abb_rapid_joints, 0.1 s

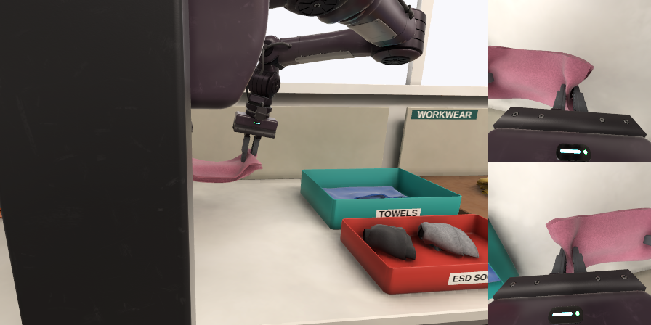R joints 71 55 -81 108 -75 -11 139, 463 -192 1005, 10 17 -98, -1 99 17, 12. L joints 78 22 -90 95 -75 -14 159, 465 -2 1002, 9 -18 -98, 2 98 -17, 12. Torso joints 860. Base. Camera -372 -81 1210, 96 -12 -25, -12 -99 2
T_ROB_R: MoveAbsJ [70.9,55.4,-81.0,107.6,-74.9,-10.6,138.5], vmax, fine, tool0;
T_ROB_R: g_MoveTo 11.8;
T_ROB_L: MoveAbsJ [78.1,22.1,-90.0,95.1,-74.8,-13.5,159.4], vmax, fine, tool0;
T_ROB_L: g_MoveTo 12.1;
Set_torso [860.5];
Set_base [0.0,0.0,0.0];

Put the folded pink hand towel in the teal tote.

T_ROB_R: MoveAbsJ [70.9,55.4,-81.1,107.6,-75.1,-10.9,138.6], vmax, fine, tool0;
T_ROB_R: g_MoveTo 7.1;
T_ROB_L: MoveAbsJ [78.1,22.0,-90.1,95.1,-75.1,-13.7,159.5], vmax, fine, tool0;
T_ROB_L: g_MoveTo 6.3;
Set_base [-1.9,-44.0,-0.1];
